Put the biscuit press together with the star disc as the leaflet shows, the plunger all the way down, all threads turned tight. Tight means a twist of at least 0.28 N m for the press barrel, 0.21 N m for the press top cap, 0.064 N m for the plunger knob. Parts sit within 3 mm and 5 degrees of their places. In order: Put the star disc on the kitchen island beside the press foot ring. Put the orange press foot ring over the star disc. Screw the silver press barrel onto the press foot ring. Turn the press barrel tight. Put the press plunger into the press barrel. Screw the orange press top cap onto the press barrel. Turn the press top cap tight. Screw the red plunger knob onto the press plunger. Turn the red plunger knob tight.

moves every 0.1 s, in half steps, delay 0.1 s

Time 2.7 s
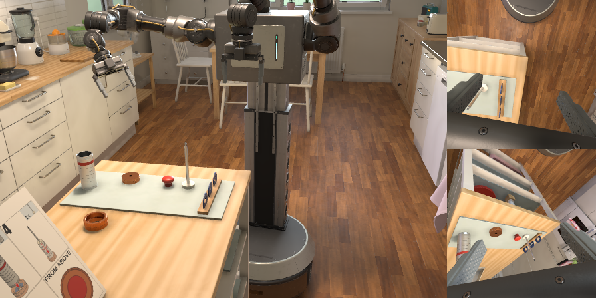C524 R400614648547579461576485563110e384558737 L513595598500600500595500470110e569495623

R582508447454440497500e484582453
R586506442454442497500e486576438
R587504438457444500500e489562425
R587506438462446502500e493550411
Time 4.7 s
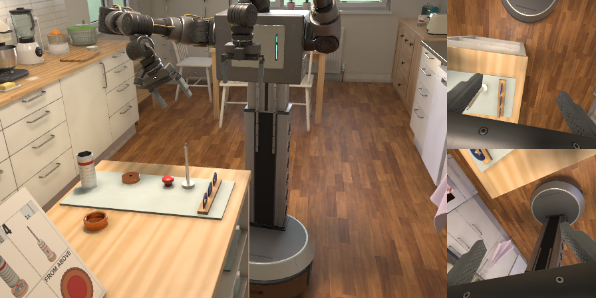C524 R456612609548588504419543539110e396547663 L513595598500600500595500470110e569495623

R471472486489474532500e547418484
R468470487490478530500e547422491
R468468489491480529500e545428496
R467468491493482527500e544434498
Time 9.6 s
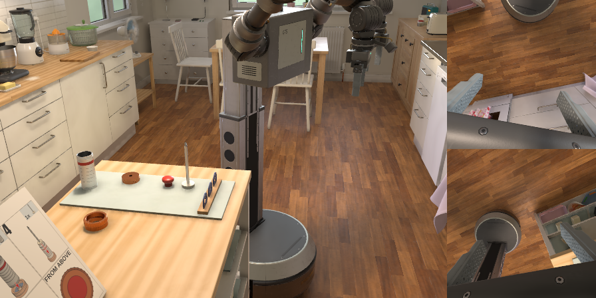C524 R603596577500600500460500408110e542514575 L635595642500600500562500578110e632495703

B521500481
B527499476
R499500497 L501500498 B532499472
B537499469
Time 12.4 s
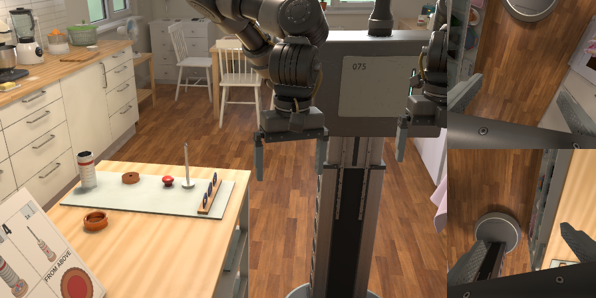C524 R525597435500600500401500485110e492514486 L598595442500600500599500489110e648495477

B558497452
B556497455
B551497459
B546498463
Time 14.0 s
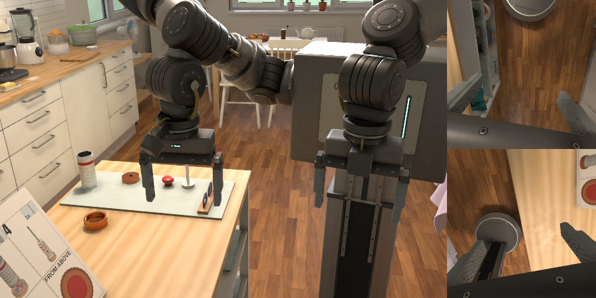C524 R478596415500600500401500517110e462514474 L549595399500600500591500458110e607495417

L495500502 B500499456
B500499447
R499498504 B500499440
B499499433
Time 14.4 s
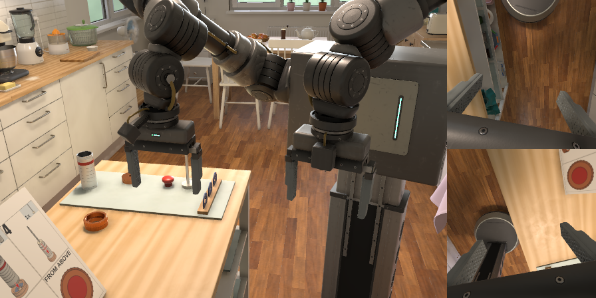C524 R467597429500600500404500529110e458514490 L536595405500600500585500448110e597495416

B499499427
L499500502 B499499422
B500499419
B500499415
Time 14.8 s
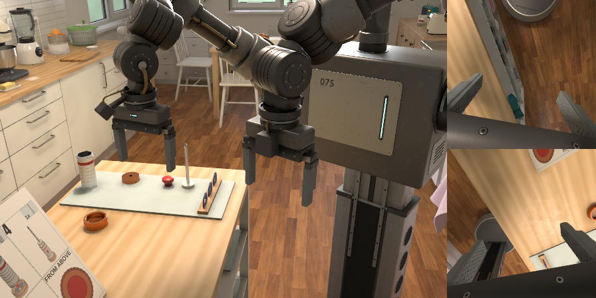C524 R454596456500600500412500547110e458514517 L517595418500600500573500432110e578495416

B499499414
B498499415
B499499416
B499499417
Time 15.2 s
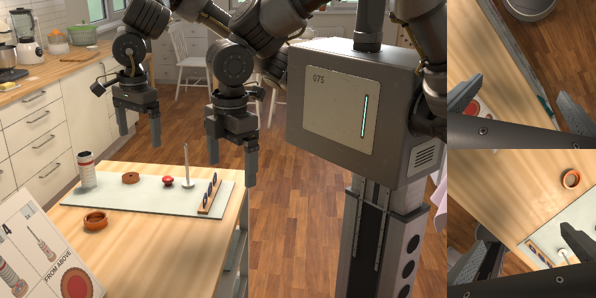C524 R446597490500600500426500567110e464514549 L498595439500600500554500416110e557495422

B499499421
B499499426
B499499432
B499499439
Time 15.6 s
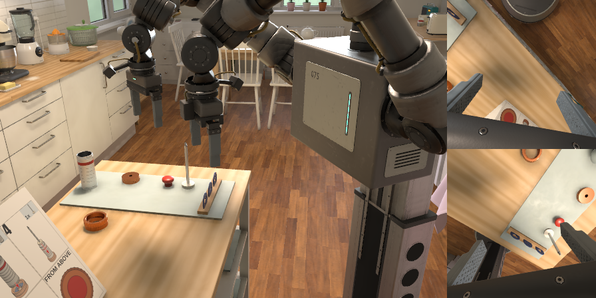C524 R446596523500600500443500582110e477514576 L485595462500600500534500406110e539495432

B498499446
B499498454
B499498464
R499500497 B499498475
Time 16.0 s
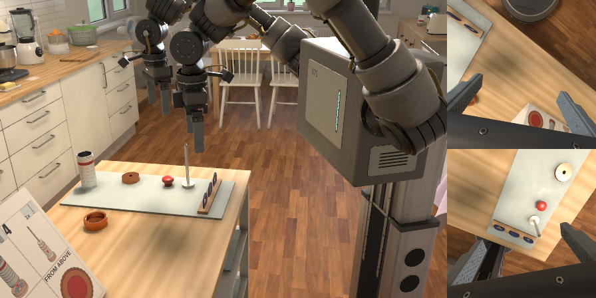C524 R451596546500600500457500590110e490514593 L480595479500600500518500402110e528495441

L500500496 B498498486
R499500493
hold
hold
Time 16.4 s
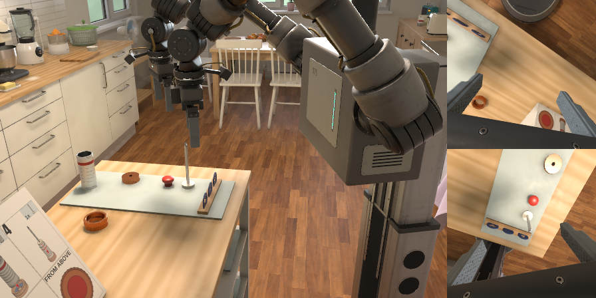C524 R453597553500600500461500592110e494514598 L478595484500600500514500401110e525495444

hold
L500500500
hold
hold
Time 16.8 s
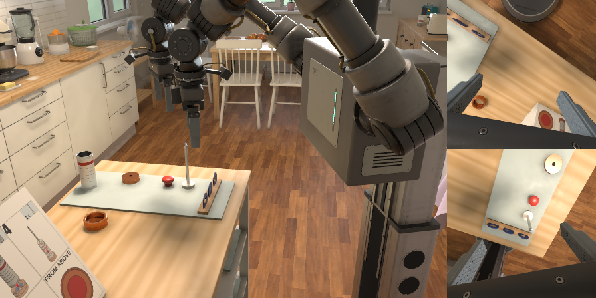C524 R453597552500600500461500592110e494514598 L478595484500600500514500401110e525495444

hold
R510510502499492502460 L493508501503492503482 B500500500
R521526506497484501460 L483516506506482507500
R540550514493470501460 L467532513513464512500
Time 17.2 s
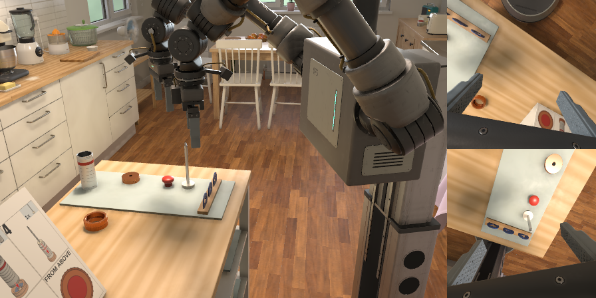C524 R453597552500600500460500592110e494514598 L478595484499600500515501401110e525495443

R555570520490456503460 L452544517518450514500
R573592523489442506460 L438558520525436519500e437558453
R583604525486434507460e506578593 L428566523530428521500e431570446
R590614528485430509469e505592595 L424570523537422521500e423588439
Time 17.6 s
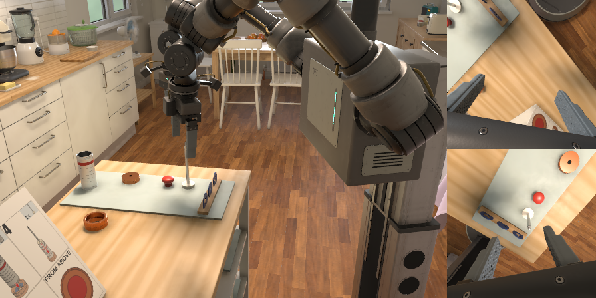C524 R463609556498600495438503578057e495521609 L470602487490599509542513410097e517501439

R588612527487430510500 L422570523539420520500e430590448
R584610527488434513500 L424570523545422518500e437592458
R577606522489442511500e511600565 L422570523548424515500
R560594518491456507500e508604555 L424568523554426511500
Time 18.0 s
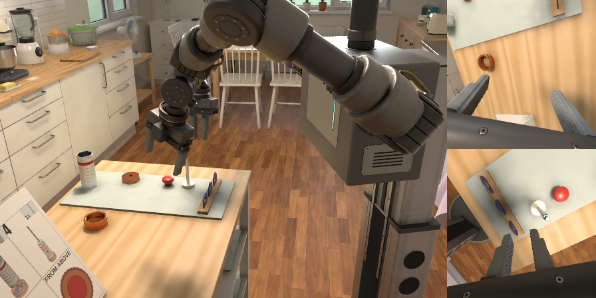C524 R479630561496599486410502543026e497537625 L456616491470593522576538448092e504518429

R540578512494470504500e504584534 L424566523557428508500
R519556507497484503500 L424568523561432505500
R510538502499492502500 L423568521563436504500
R503516499 L425566520566440501500
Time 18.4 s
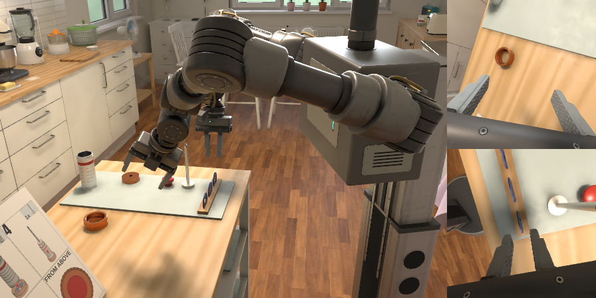C524 R488646564496598480402500521026e498553633 L441629496452580535586551504092e495538423

L425564520571442500500
R500500500 L425564521574446498500
L425564520574450498500
L432558518569456495500e507640494
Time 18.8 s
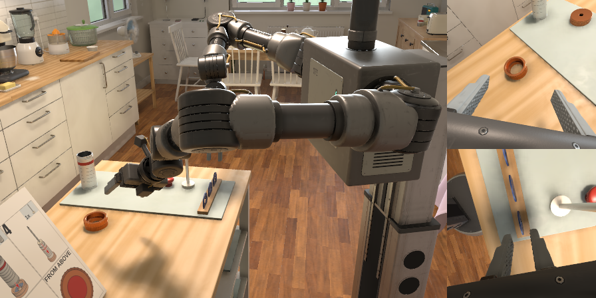C524 R488648563496598480402500520026e497555633 L427641500437563545575536555092e490564417

L442550515562464497500e510622506
L457534511546474497500
L474526507532484500500
L485508505517492500500
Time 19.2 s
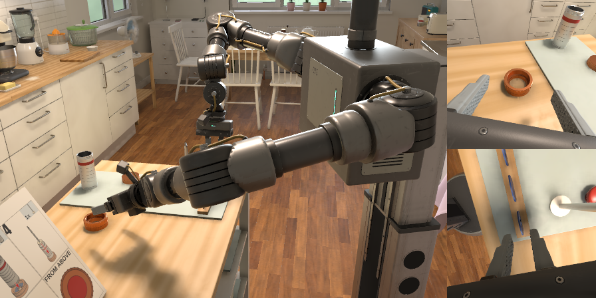C524 R488648563496598480402500520026e497555633 L416651503427546550559506581092e491587417

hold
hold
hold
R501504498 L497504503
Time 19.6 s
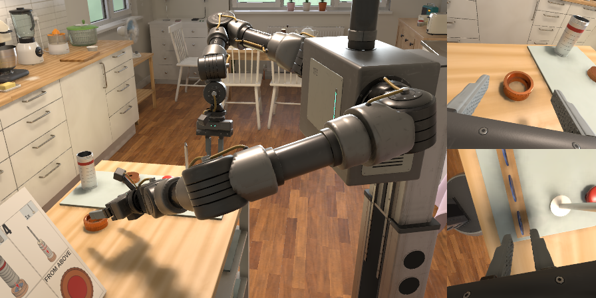C524 R488648563496598480402500520026e497555633 L414653503425543551556500583092e492591418

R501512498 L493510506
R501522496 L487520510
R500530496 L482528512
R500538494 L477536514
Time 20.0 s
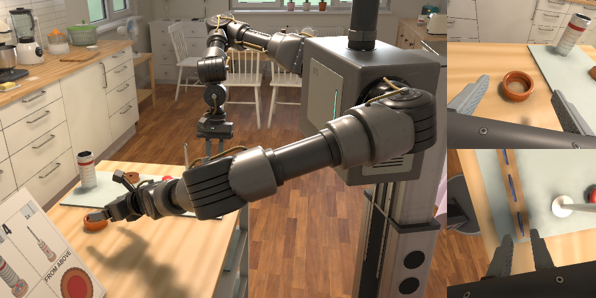C524 R488651563496598480402500520026e496556632 L413655504425542551556500583092e492593420

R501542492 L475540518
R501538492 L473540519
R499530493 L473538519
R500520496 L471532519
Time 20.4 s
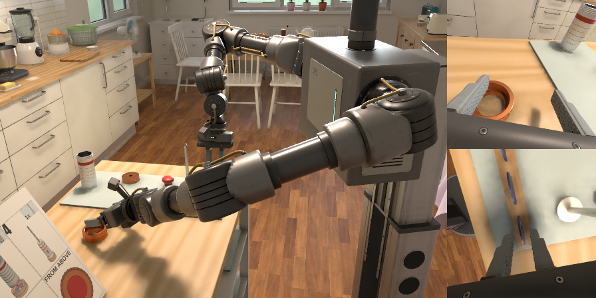C524 R488658562496598480402500520026e494562630 L408662508425542551556500583092e492599427

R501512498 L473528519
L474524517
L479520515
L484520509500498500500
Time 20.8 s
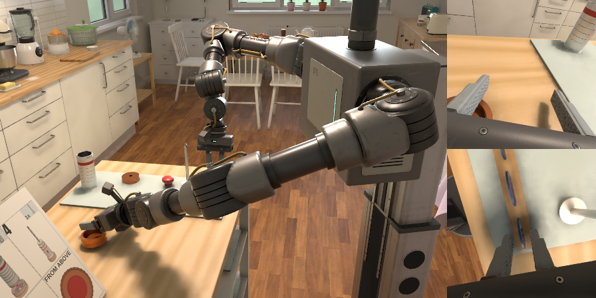C524 R488660561496598480402500520026e493564629 L402667512425542551556501583092e494604437

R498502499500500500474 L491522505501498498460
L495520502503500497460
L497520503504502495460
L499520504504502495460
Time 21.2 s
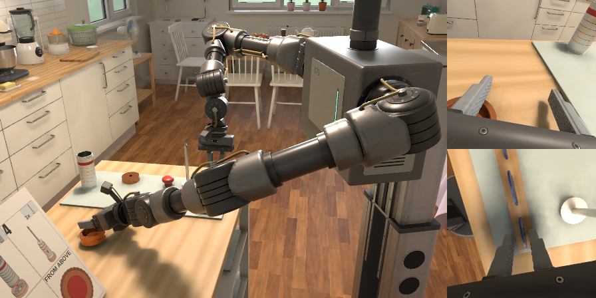C524 R489660561495598480402499520016e493564629 L400667512423541550555503583076e494606442

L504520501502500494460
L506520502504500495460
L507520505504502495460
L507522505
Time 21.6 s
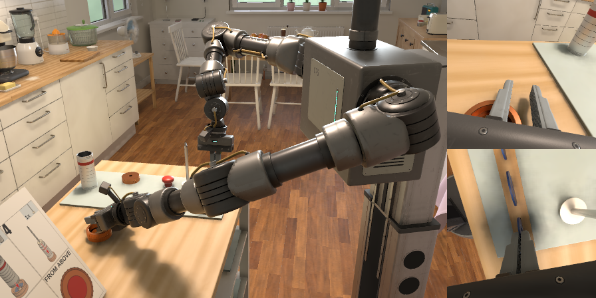C524 R488660561495598480402499520002e493564629 L400667512423541550555502583019e494606443

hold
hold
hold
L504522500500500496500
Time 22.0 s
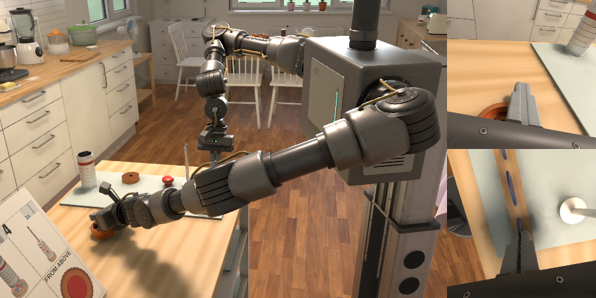C524 R488660561495598480402499520002e493564629 L400666513424540551556501583000e495606443

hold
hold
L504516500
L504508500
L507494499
